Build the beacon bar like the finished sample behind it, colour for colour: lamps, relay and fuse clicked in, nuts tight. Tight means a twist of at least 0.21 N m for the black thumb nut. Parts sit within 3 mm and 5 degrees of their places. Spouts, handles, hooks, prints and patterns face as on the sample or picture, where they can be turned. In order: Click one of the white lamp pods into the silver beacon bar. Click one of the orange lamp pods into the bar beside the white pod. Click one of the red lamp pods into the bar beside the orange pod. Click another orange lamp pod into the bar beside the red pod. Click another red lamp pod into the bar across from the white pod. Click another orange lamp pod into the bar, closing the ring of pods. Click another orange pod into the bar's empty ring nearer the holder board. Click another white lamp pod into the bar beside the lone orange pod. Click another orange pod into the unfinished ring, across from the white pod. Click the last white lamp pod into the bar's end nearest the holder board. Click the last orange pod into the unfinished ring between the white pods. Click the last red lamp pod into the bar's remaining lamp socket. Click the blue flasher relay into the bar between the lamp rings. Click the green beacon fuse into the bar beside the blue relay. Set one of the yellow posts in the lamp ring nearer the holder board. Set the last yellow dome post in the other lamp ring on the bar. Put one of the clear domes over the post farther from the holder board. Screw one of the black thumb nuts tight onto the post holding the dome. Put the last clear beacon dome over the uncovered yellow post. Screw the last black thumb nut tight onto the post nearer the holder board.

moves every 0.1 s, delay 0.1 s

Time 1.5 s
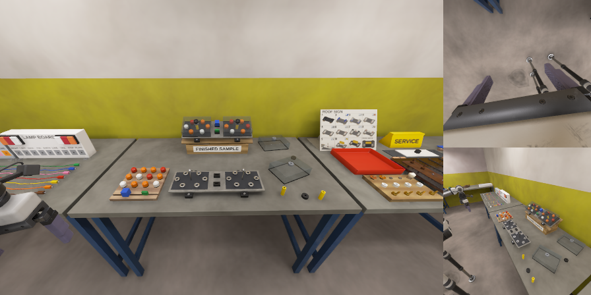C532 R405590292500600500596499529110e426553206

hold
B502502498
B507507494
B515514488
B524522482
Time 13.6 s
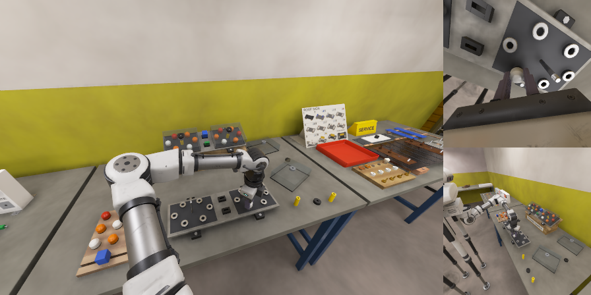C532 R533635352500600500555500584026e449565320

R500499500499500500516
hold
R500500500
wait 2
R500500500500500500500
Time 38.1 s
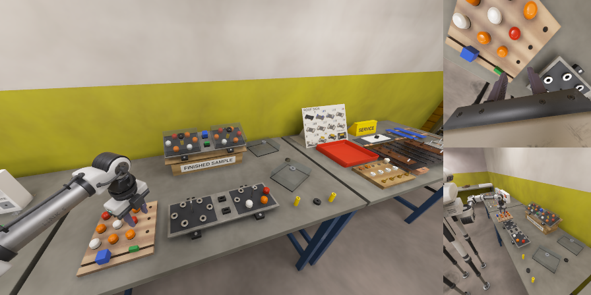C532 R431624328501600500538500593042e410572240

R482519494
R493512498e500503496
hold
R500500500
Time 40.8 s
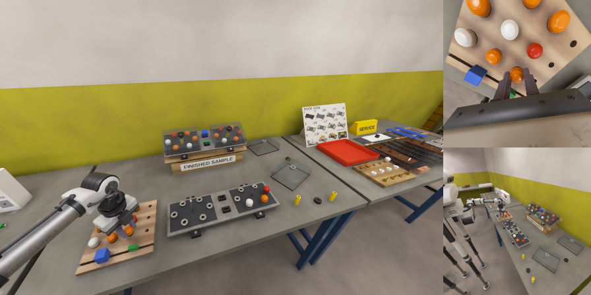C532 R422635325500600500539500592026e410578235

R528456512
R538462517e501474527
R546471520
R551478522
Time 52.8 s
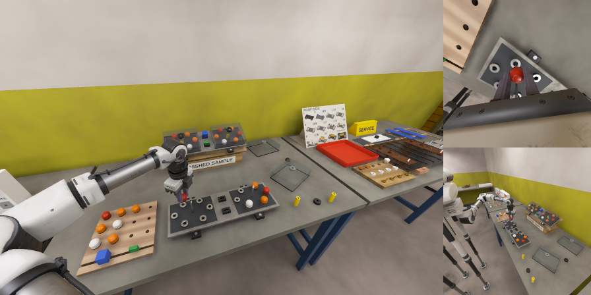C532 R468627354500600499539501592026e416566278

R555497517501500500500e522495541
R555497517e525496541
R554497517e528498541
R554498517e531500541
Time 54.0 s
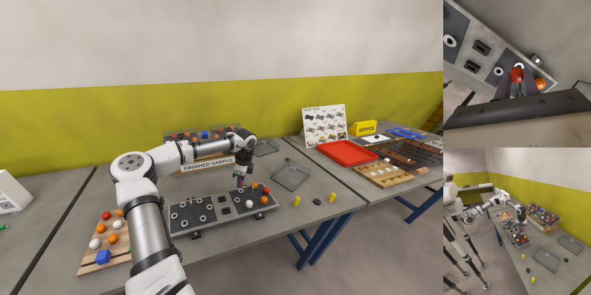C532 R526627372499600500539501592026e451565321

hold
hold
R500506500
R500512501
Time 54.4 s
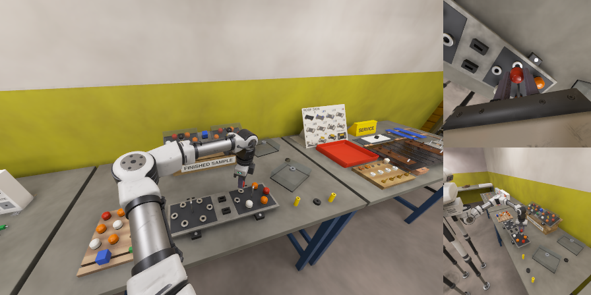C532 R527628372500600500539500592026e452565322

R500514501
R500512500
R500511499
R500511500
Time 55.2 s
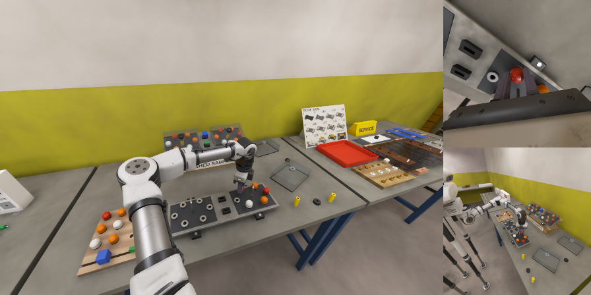C532 R527636373500600500539500592026e452570324

R499509500
R499500500
R499498500
hold
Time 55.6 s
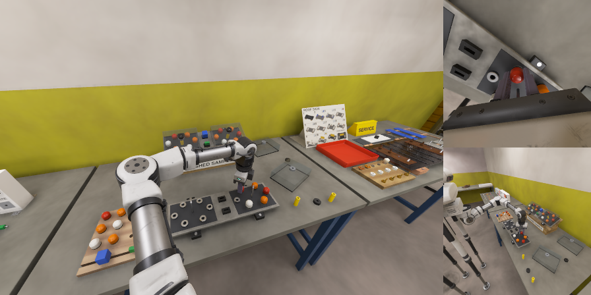C532 R527636372500600500539500592026e452569323

hold
R500499500500500500516
hold
hold
hold
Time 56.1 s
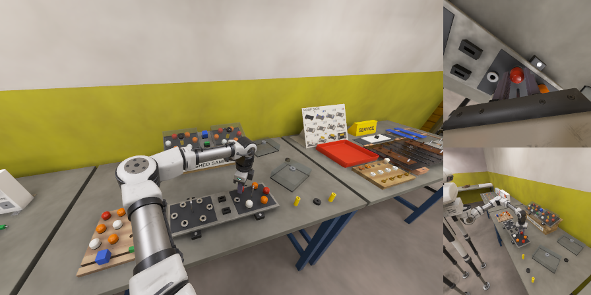C532 R527636372500600500539500592036e452569323

hold
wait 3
R500491500
R498480500
R490471498
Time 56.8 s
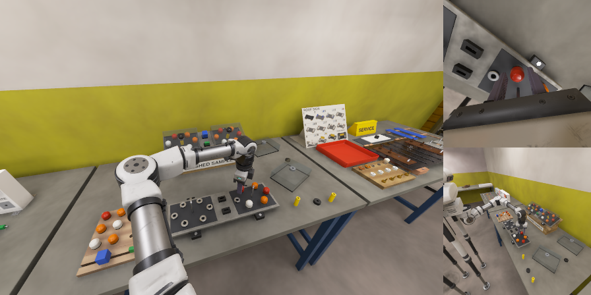C532 R527633372500600500539500592042e452568322

R479469496e486483486
R463474493e475484477
R451482491
R443491489
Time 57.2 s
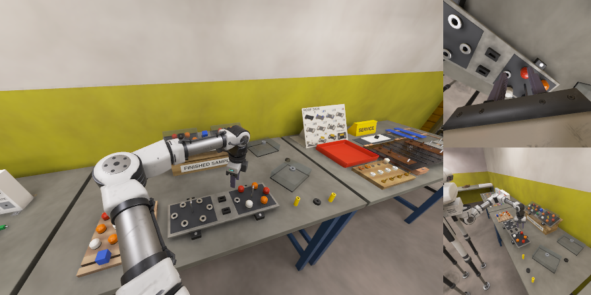C532 R516622370500600500539500592042e446562317

R442496489e464500465
R442500489e467501464
R442502489e470503464
R441505489e472506463
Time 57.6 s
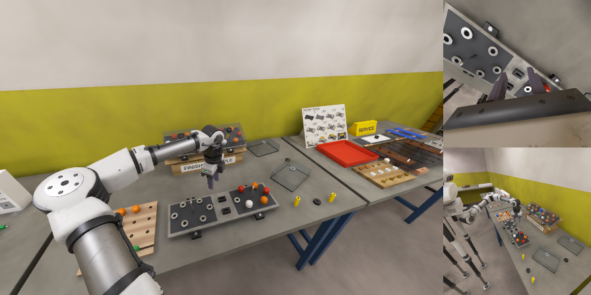C532 R493621366500600500540500592042e431562303

R441505489e475507464
R442506489e478506464
R443506489e481505465
R442507489e483507466
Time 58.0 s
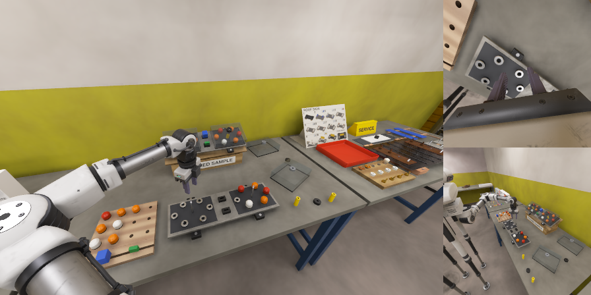C532 R470623362500600500540500592042e421565288

R442507489e485509468
R442507489e488508471
R442507489499499500500e490506472
R442507489e492506475
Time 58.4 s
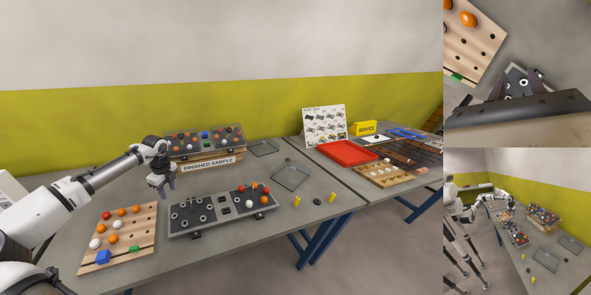C532 R446625357500600500540500592042e414568274

R442508489e493508477
R444509489e494508479
R448510490e495509482
R459510492e497506489
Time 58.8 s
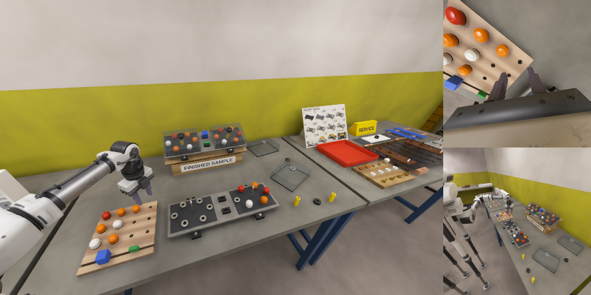C532 R423629353501600500539500592042e411571264

R472510495
R486505498
R495502499
hold
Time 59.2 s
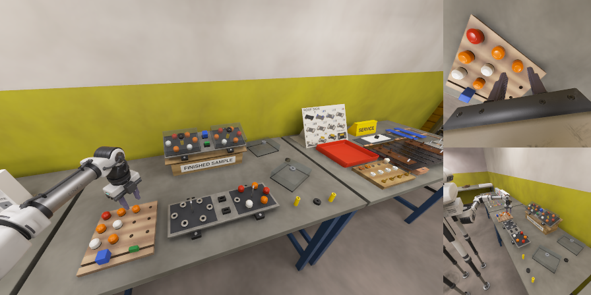C532 R413632351500600500539500592042e410573261

hold
hold
R501507501
R501515502
R501522502
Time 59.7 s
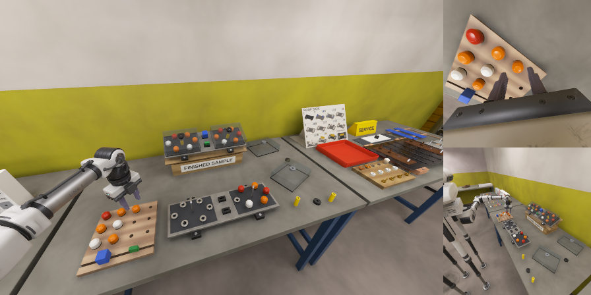C532 R414634351500600500539500592042e410574261

R500522501
R500518500
R500513500
hold
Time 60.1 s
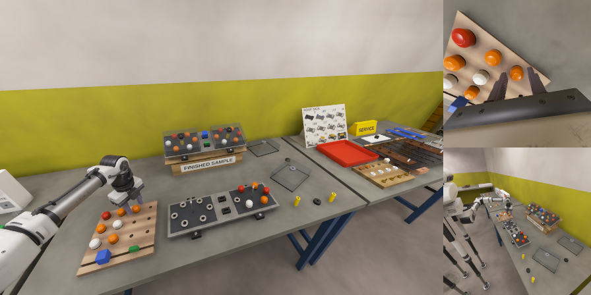C532 R414641352500600500539500592042e410578261

R500502500
hold
R500500500500500500477
hold
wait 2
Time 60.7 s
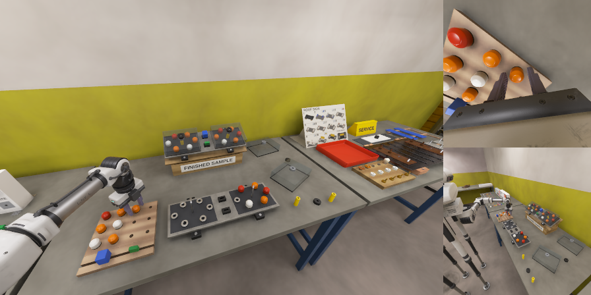C532 R414643352500600500539500592039e410579261

hold
hold
hold
R500500500500500500490
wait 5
R501491500e501491500
R504482500
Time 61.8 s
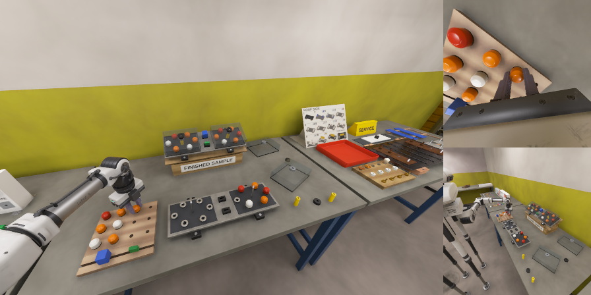C532 R414642352500600500539500592025e410579261

R517476501
R532478502
R547484504
R555490505e504489514
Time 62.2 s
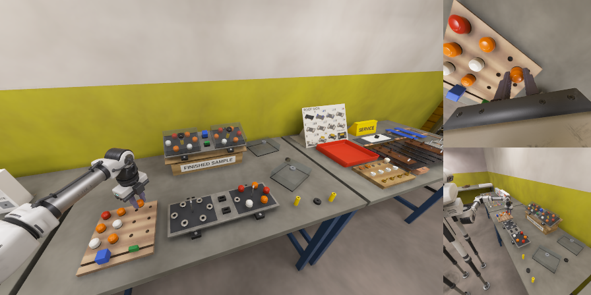C532 R422633352500600500539500592025e410574262

R559493505
R559494504
R560495504e507495524
R559495505e509493527
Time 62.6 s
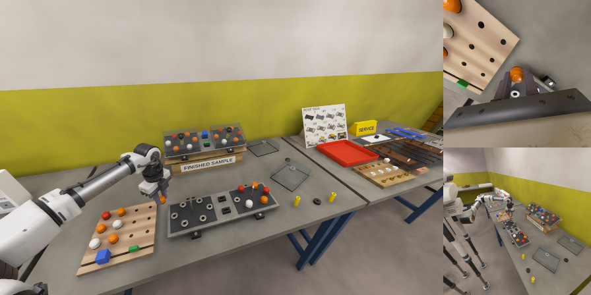C532 R446631354500600500539500592025e412571269

R559494505e511491529
R559495505
R559495505
R559495505501500500500e518493535
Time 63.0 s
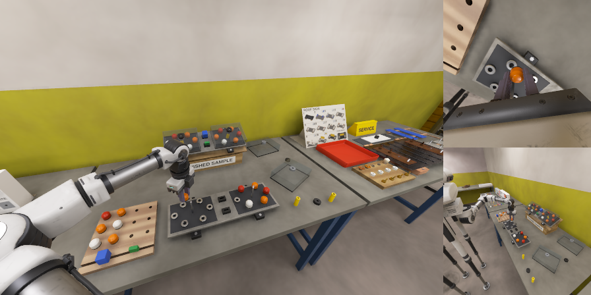C532 R470629356500600499539501592025e417568280

R559495504e521492536
R559495504e524492537
R559496504e527494538
R559496505e529497538
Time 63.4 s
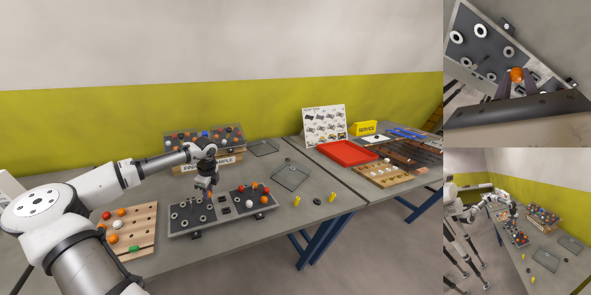C532 R493627357499600500539500592025e425565295

R558498505e532497537
R555499504e533497534
R543502503e527498526
R530503502
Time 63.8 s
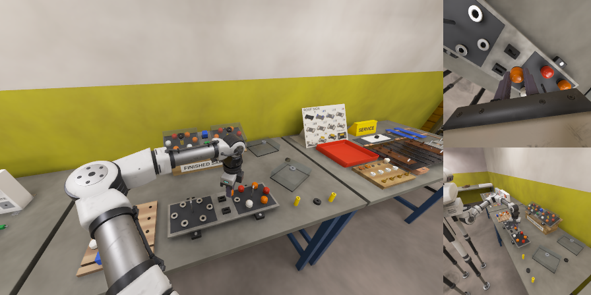C532 R516626359499600500539500592025e438564310

R515503501
hold
hold
hold
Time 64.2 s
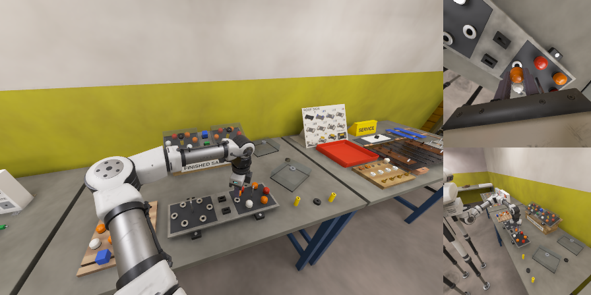C532 R522627359500600500539500592025e443564315

R499507501
R499513501
R499515500
R500512500
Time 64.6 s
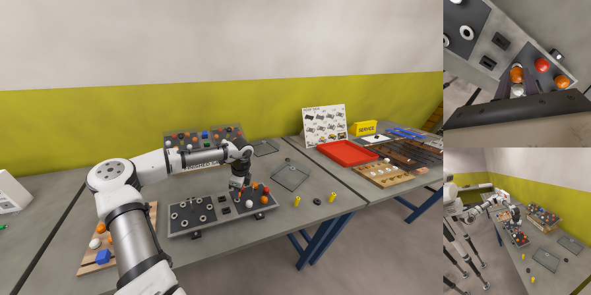C532 R521630359500600500539500592025e443566315

R500510500
R500511500
R500513500
R499516500e500504501
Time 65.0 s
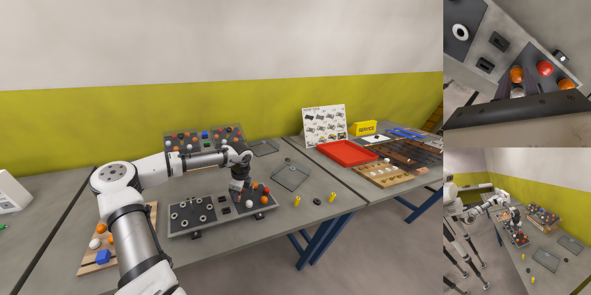C532 R521635359500600500539500592025e442568316

R499516500
R499517500
R499509500499500500500
R499501500
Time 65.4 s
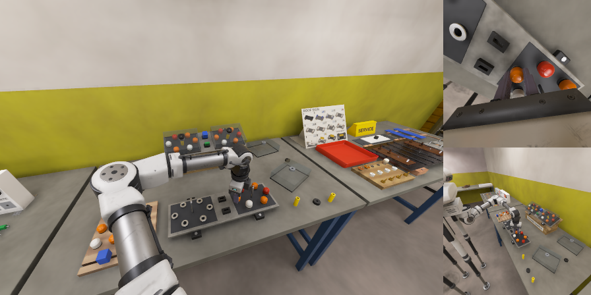C532 R522636360500600501539499592025e443569317

R499499500
hold
R499498500
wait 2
R499499500499500501517
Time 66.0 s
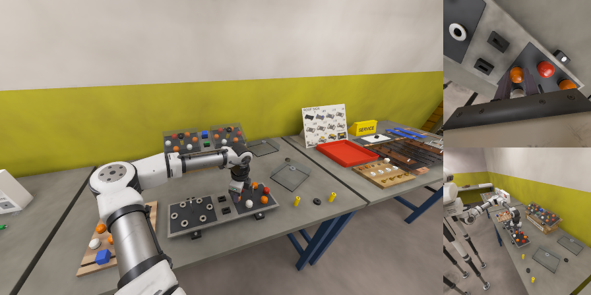C532 R521636359500600500539500592025e442568316

R499500500
hold
hold
hold
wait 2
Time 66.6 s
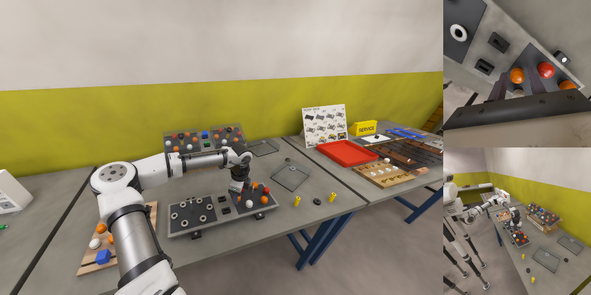C532 R521636359500600500539500592042e442568316

hold
hold
R500491500
R499481499
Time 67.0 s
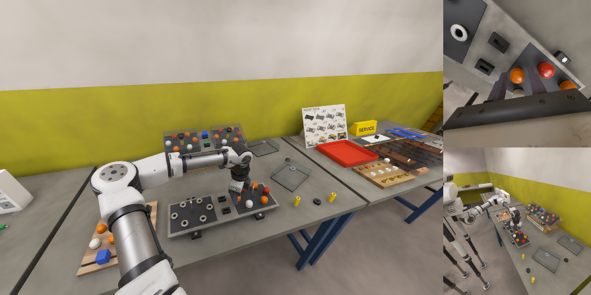C532 R521635359499600499539501592042e443568316

R491470497500501500500e492484489
R481467493e486482482
R466470489500501500500e475487472
R455477485500502500500e468493464
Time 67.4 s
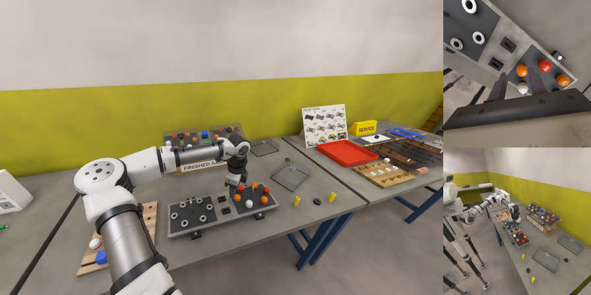C532 R516624357500600500540500592042e440563312

R447485482500503500500e465498458
R446490481e466498454
R445494482499502500500
R445496482499502500500
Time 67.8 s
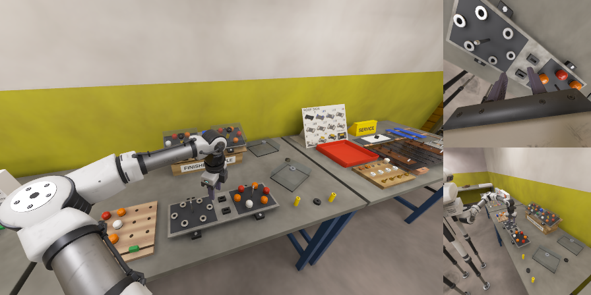C532 R495618351500600500543500591042e427561296

R445498481499502500500
R445499481500502500500e479507452
R445499482500503501500e482506452
R445500482e485508453
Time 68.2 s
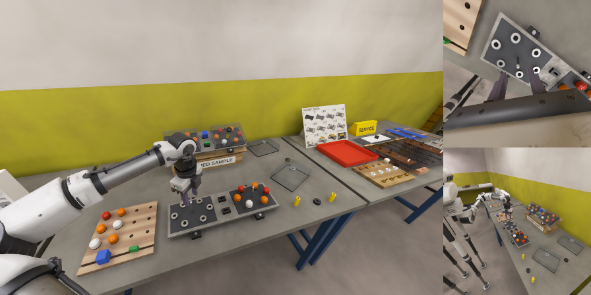C532 R473617343500600500546500589042e416564276

R445500482500502500500e488510454
R445501481499502500500e491508456
R445501481499502500500e494508459
R445503481500502501500e496509460
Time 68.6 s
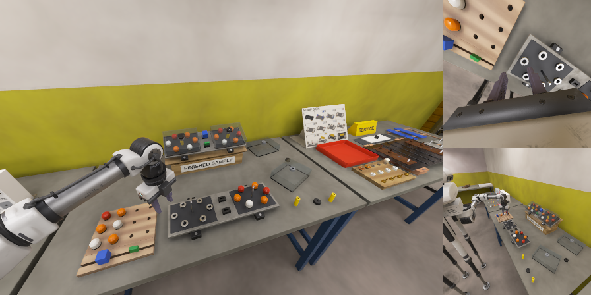C532 R451617336500600500548500587042e411568258

R445504482500502501500e498509464
R446506481500503500500e499511466
R446509482e500512470
R447513482500502500500e501512473
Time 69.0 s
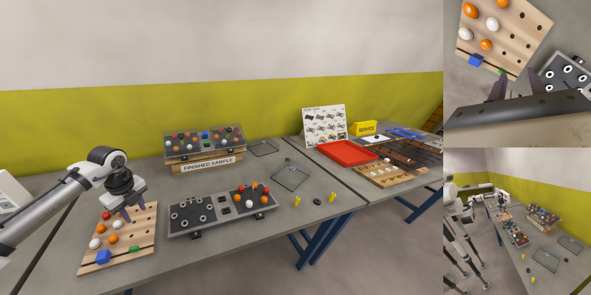C532 R429619328501600500552500586042e410572242

R451520484500502501500e501514478
R458525485500502501500e501516483
R472526490499502501500e500514490
R485523495e500512495
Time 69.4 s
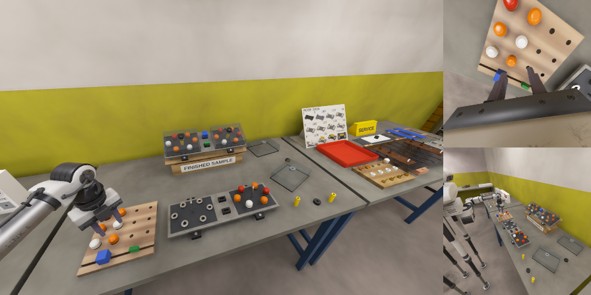C532 R410627322500600500554500584042e410578233

R496514499e500506498
R499506500e500503499
Re500499500
hold
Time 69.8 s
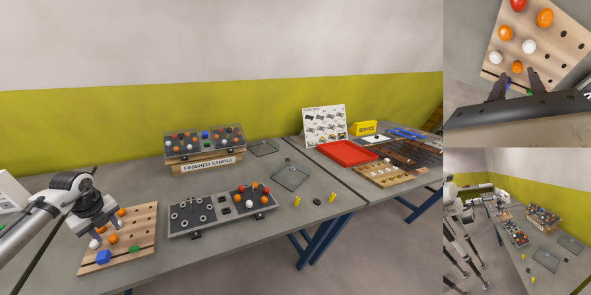C532 R408632321500600500554500584042e410582231

hold
R501507500
R501516499
R501522500
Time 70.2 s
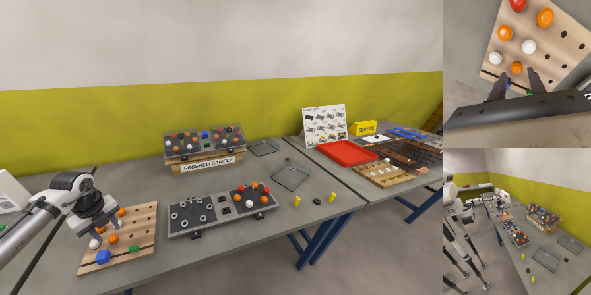C532 R408634322500600500554501584042e410582232

R500522500e500509498
R500518500e500506498
R500513499
hold
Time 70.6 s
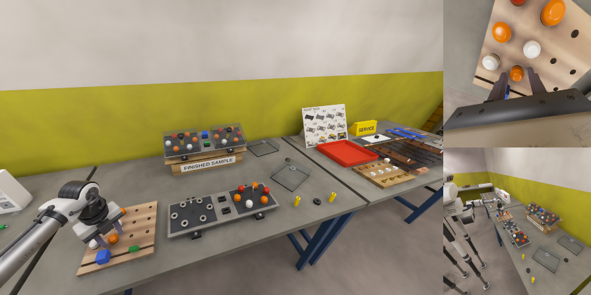C532 R408642321500600500554501584042e410585231

R500502501
hold
R500500500501500500477
hold
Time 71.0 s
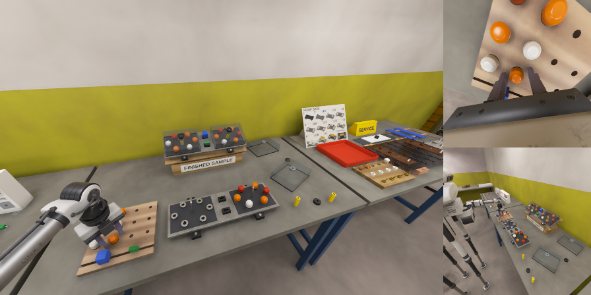C532 R408643322500600500554500584042e410586231

hold
R500500500
hold
hold
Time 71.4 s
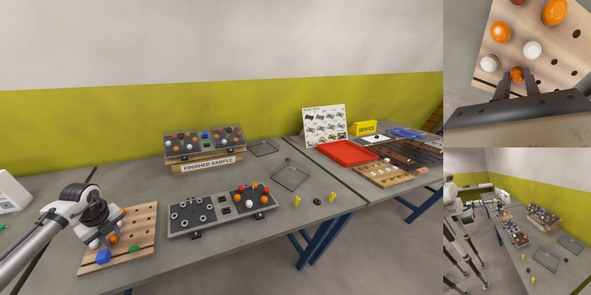C532 R408643321500600500554500584027e410587231

hold
hold
hold
R500500500500500500490
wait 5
R500491500
R502481501
R511470504
R522466507e499482510
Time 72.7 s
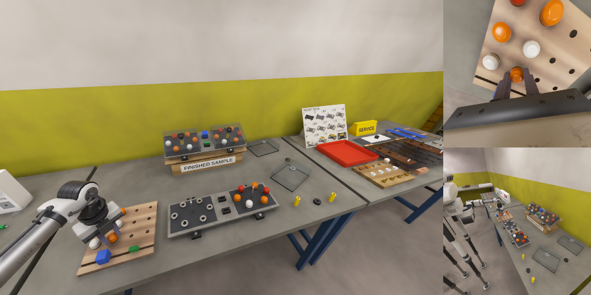C532 R408639322500600501554500584026e410585231

R533466512e499478516
R542470515e499480522
R547476517e499484526
R549479518e499486528
